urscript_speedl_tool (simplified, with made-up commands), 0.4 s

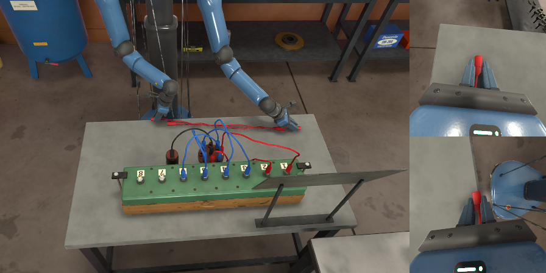R -187 1220 1051, -36 93 -4, -11 0 99, 18. L 523 1218 1022, 77 63 -5, -6 0 -100, 18. Base. Camera 2038, 4 79 61, 100 -5 0

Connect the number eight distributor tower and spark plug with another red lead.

right: speedl(in_tool([0.012, -0.001, -0.033, 0.00, 0.00, 0.00]), a=5)
right: rq_move(255)
left: speedl(in_tool([0.000, 0.000, 0.000, 0.00, 0.00, 0.00]), a=5)
left: rq_move(254)
set_base([0.000, 0.000, 0.000])
